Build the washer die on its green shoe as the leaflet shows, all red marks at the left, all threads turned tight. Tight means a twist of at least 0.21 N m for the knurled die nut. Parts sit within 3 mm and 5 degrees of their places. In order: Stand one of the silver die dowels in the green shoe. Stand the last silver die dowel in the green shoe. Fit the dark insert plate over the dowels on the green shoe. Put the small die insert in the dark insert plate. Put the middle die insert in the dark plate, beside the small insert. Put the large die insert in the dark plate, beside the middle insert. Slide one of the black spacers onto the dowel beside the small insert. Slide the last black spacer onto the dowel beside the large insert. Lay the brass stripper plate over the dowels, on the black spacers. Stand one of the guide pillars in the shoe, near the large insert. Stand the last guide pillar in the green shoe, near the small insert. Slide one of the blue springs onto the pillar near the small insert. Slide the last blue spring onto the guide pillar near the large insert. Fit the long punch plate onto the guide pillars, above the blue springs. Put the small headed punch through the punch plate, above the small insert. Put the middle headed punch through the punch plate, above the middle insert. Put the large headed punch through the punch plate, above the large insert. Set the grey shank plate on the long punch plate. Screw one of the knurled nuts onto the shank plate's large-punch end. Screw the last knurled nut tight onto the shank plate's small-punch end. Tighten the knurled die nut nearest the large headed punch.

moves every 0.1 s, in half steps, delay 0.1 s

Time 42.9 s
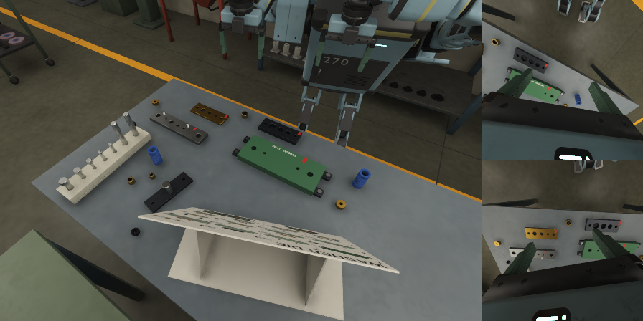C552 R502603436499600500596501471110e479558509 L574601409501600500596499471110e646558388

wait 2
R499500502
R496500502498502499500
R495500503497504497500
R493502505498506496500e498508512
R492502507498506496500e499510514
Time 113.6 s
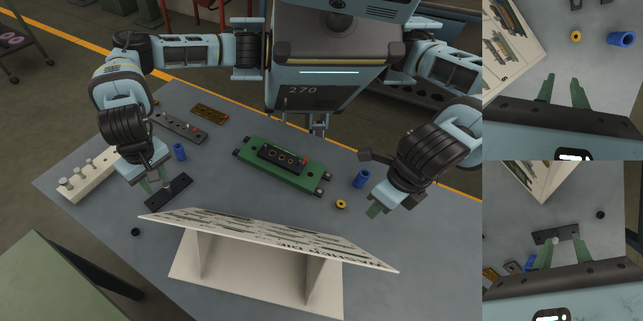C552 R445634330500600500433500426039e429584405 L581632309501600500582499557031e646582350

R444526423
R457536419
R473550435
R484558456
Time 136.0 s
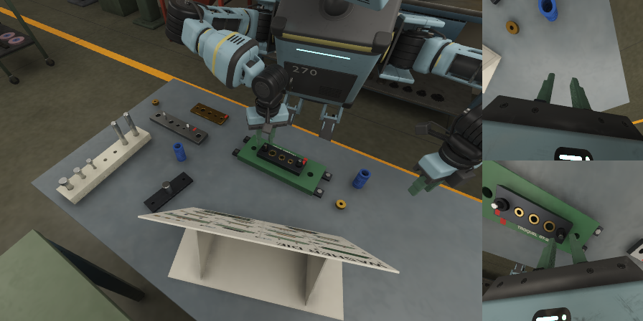C552 R518641376500600500401500485027e462572427 L612633323500600500597500525031e678587362

R436492569501468498500e441506576
R434512572501468498512
R433520570502468501500
R432522571502468501521
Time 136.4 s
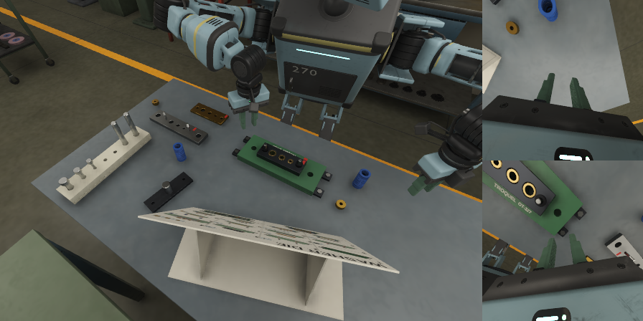C552 R506638389501600500407500464027e449573443 L612633323500600500597500525031e678587362

R434524572500468500500
R435524571500470500513e461532599
R432524571502470501500e469534601
R433524570502468501507e476540606
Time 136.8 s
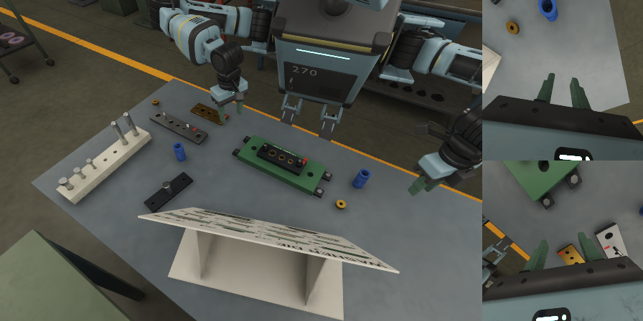C552 R490643407500600499420500440065e439581464 L612633323500600500597500525031e678587362

R435524571500468500500
R439522566500472500500
R446522557502474501500
R458522543502480501500
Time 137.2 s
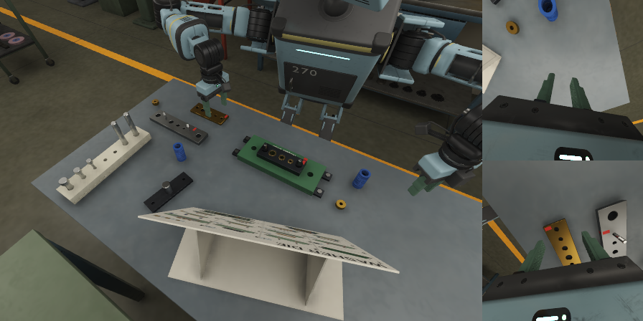C552 R476648422501600499436500424072e436591489 L612633323500600500597500525031e678587362

R470520530502486501500
R482516519500492500500
R492510507
R499506502
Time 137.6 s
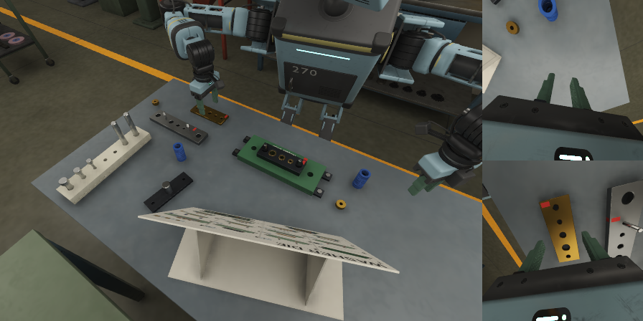C552 R469653430500600500445500416072e438597500 L612633323500600500597500525031e678587362

R500504500
hold
hold
R501508498
